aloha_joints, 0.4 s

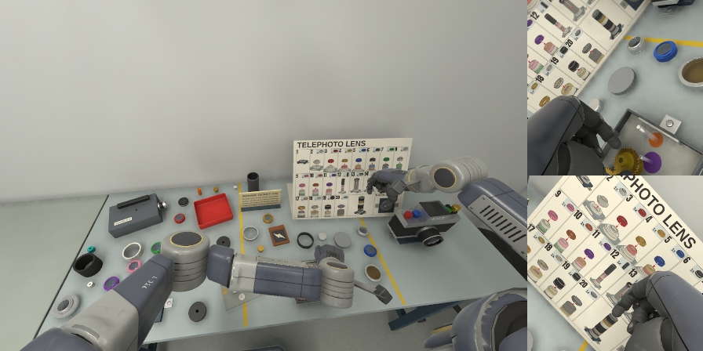R joints 86 76 -90 97 76 -55 0, 482 -400 191, 0 0 -100, 99 17 0, 30, tips 15 15 124, 15 78 125, 6 44 74, -10 40 66, -22 39 59. L joints -25 55 -87 75 18 -75 81, 335 -231 52, 0 0 -100, -89 45 0, 14, tips 15 -26 124, 15 -68 126, 7 -43 74, -10 -41 65, -22 -39 60. Torso joints 687. Base. Camera 114 -12 701, 70 -8 -71, -11 -99 0
[-0.429, 0.952, -1.526, 1.308, 0.315, -1.311, 1.417, 0.15, 0.015, -0.026, 0.124, 0.015, -0.068, 0.126, 0.007, -0.043, 0.074, -0.010, -0.041, 0.065, -0.022, -0.039, 0.060, 1.509, 1.332, -1.570, 1.684, 1.330, -0.952, 0.005, 0.32, 0.015, 0.015, 0.124, 0.015, 0.078, 0.125, 0.006, 0.044, 0.074, -0.010, 0.040, 0.066, -0.022, 0.039, 0.059, 0.687, 0.000, 0.000, 0.000]

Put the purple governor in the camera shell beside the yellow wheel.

[-0.363, 0.983, -1.534, 1.414, 0.346, -1.378, 1.407, 0.14, 0.015, -0.026, 0.124, 0.015, -0.068, 0.126, 0.006, -0.044, 0.074, -0.010, -0.041, 0.066, -0.021, -0.039, 0.060, 1.509, 1.331, -1.571, 1.685, 1.328, -0.951, 0.007, 0.32, 0.015, 0.016, 0.124, 0.015, 0.077, 0.125, 0.006, 0.044, 0.074, -0.010, 0.041, 0.065, -0.022, 0.039, 0.059, 0.688, 0.000, 0.000, 0.000]
